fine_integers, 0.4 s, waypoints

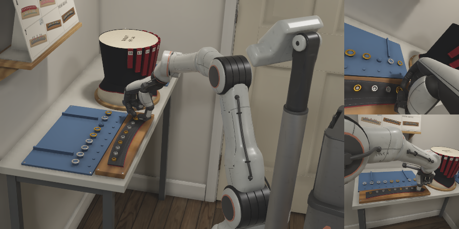R 635 -391 17, 1 -1 -100, 96 -28 1, 0, tips 24 50 153, 26 81 154, 9 61 105, -14 57 93, -30 56 84. Base. Camera -259 1199 955, 38 -81 -45, -89 -45 6
63513,-39120,1661,25013,18822,90,0,2410,5027,15284,2604,8119,15414,911,6129,10489,-1400,5704,9309,-2984,5562,8416,0,0,0

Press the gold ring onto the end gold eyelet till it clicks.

63283,-39066,-324,25066,18914,0,2,2440,5119,15424,2575,8104,15582,918,6143,9850,-1397,5787,8784,-3005,5652,7901,-28,61,-4
